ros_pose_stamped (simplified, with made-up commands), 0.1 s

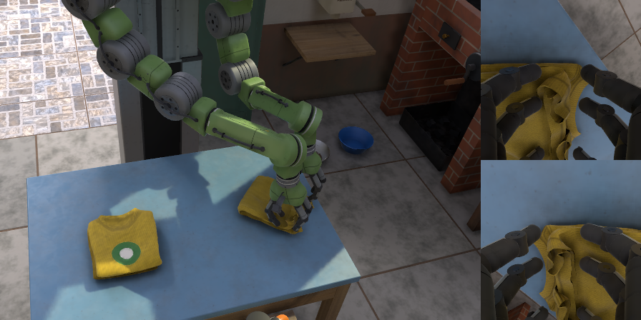R 506 203 40, 9 14 -99, -70 -69 -16, 36, tips 19 -26 147, 18 26 146, -18 27 147, -18 -27 147. L 420 290 40, 14 9 -99, 70 69 16, 36, tips 19 26 146, 18 -26 146, -18 -27 146, -18 27 146. Base. Camera 1256 -332 1096, -65 32 -68, 37 93 8
right_pose: {position: {x: 0.5059, y: 0.2033, z: 0.0403}, orientation: {x: -0.920, y: 0.383, z: -0.017, w: 0.082}}
right_gripper: {position: 0.0361}
right_thumb: {thumb_x: 0.0185, thumb_y: -0.0258, thumb_z: 0.1466}
right_index: {index_x: 0.0184, index_y: 0.0263, index_z: 0.1465}
right_middle: {middle_x: -0.0184, middle_y: 0.0268, middle_z: 0.1465}
right_ring: {ring_x: -0.0184, ring_y: -0.0271, ring_z: 0.1467}
left_pose: {position: {x: 0.4203, y: 0.2902, z: 0.0399}, orientation: {x: 0.384, y: 0.919, z: 0.070, w: 0.046}}
left_gripper: {position: 0.0358}
left_thumb: {thumb_x: 0.0188, thumb_y: 0.0256, thumb_z: 0.1462}
left_index: {index_x: 0.0184, index_y: -0.0262, index_z: 0.1463}
left_middle: {middle_x: -0.0184, middle_y: -0.0269, middle_z: 0.1464}
left_ring: {ring_x: -0.0184, ring_y: 0.0270, ring_z: 0.1463}
base: {forward: 0.0000, left: 0.0000, turn_left: 0.000}

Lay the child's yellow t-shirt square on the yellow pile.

right_pose: {position: {x: 0.5121, y: 0.2095, z: 0.0422}, orientation: {x: -0.917, y: 0.382, z: -0.026, w: 0.111}}
right_gripper: {position: 0.0366}
right_thumb: {thumb_x: 0.0185, thumb_y: -0.0262, thumb_z: 0.1469}
right_index: {index_x: 0.0184, index_y: 0.0265, index_z: 0.1468}
right_middle: {middle_x: -0.0184, middle_y: 0.0269, middle_z: 0.1466}
right_ring: {ring_x: -0.0184, ring_y: -0.0261, ring_z: 0.1467}
left_pose: {position: {x: 0.4267, y: 0.2966, z: 0.0426}, orientation: {x: 0.384, y: 0.916, z: 0.101, w: 0.060}}
left_gripper: {position: 0.0361}
left_thumb: {thumb_x: 0.0188, thumb_y: 0.0257, thumb_z: 0.1461}
left_index: {index_x: 0.0184, index_y: -0.0264, index_z: 0.1462}
left_middle: {middle_x: -0.0184, middle_y: -0.0270, middle_z: 0.1465}
left_ring: {ring_x: -0.0184, ring_y: 0.0272, ring_z: 0.1464}
base: {forward: 0.0002, left: -0.0002, turn_left: 0.000}
